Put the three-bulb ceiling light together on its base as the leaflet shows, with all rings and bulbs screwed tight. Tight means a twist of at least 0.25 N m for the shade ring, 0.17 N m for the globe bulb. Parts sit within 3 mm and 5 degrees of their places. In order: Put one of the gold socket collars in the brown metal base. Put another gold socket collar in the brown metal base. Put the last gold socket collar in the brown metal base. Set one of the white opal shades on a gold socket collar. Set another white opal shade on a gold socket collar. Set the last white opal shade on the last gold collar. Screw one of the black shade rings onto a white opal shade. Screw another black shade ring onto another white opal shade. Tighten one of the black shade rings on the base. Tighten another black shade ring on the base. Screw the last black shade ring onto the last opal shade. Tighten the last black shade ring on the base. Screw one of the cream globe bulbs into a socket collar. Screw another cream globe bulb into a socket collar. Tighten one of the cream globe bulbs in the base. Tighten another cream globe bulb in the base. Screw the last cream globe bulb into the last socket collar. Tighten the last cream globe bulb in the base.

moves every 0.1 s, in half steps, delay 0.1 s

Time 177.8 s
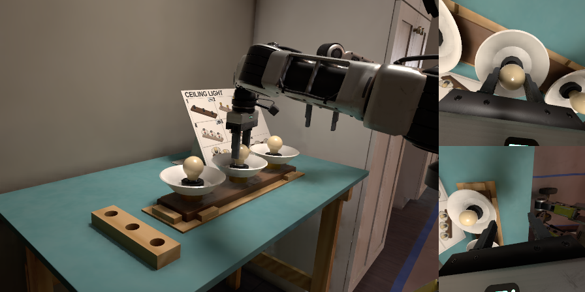C515 R581547491500600500586500449066e649512502 L519567473500600500441500419050e522504401

L500500500500606498500
L500500500500606500500
L500500500500606500500
L500500500500608498500
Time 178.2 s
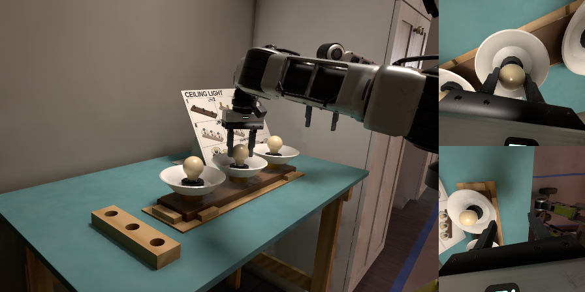C515 R581547491500600500586500449066e649512502 L519567473500600500401500486050e522506401

L500500500500608500500
L500500500500606500500
L500500500500606500500
L500500500500608500500
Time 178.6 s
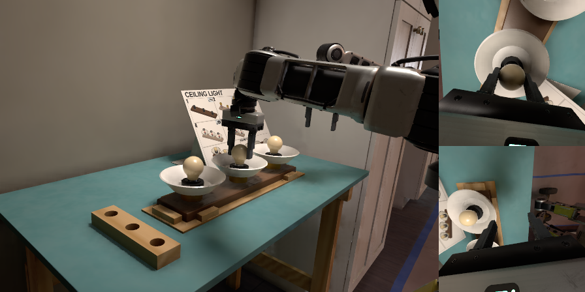C515 R581547491500600500586500449066e649512502 L519567473500600500421500562050e522507401

L500500500498608500500
L500500500498606500500
L500500500500606500500
L500500500500606500500
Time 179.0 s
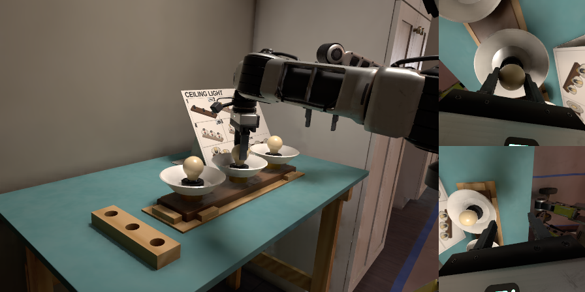C515 R581547491500600500586500449066e649512502 L519567473500600500489500599050e522508401

L500500500498590500500
L500500500498558500500
L500500500500530500500
L500500500500514500500
